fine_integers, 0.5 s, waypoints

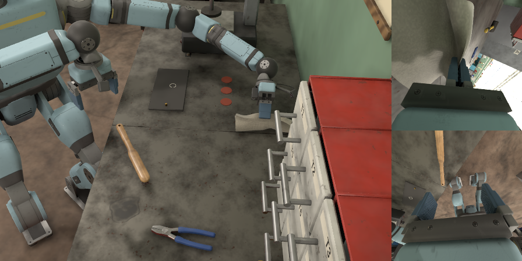R 556 68 291, 0 0 -100, 0 -100 0, 94. L 746 566 62, 58 -62 -53, 36 -38 85, 3. Camera 1359 -278 951, -55 48 -69, 65 76 1
55570,6819,29091,-31413,12,-2,9400,74587,56586,6169,20079,7948,4392,266

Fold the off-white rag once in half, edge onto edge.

55574,6807,29077,-31415,18,-6,9400,73403,57880,3838,23437,9207,3088,329
